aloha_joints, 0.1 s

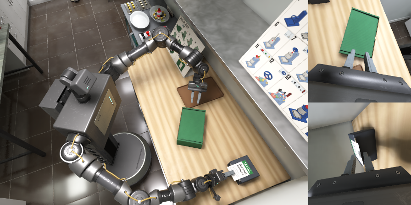R joints 74 24 -89 57 -7 -3 -9, 846 -144 82, 80 49 -34, -29 -18 -94, 24. L joints 114 38 -121 82 -46 45 -120, 609 233 177, -1 -57 -82, -100 -2 3, 28. Torso joints 697. Base. Camera 582 -426 1183, -19 51 -84, 97 22 -9
[1.997, 0.666, -2.115, 1.431, -0.806, 0.778, -2.088, 0.25, 1.289, 0.424, -1.549, 0.994, -0.121, -0.052, -0.151, 0.22, 0.697, 0.000, 0.000, 0.000]

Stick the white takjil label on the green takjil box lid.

[1.998, 0.665, -2.114, 1.433, -0.806, 0.777, -2.086, 0.25, 1.294, 0.410, -1.547, 0.969, -0.127, -0.042, -0.151, 0.00, 0.697, 0.000, 0.000, 0.000]
